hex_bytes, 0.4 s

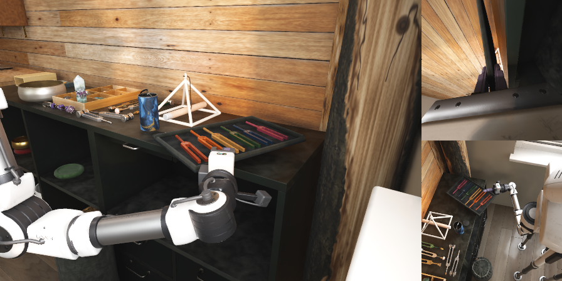R 38 283 611, 14 -2 99, 0 100 2, 13. Camera 1118, 0 37 93, 100 -1 0

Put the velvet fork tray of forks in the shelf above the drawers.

7C97FD7E082285680DFFF
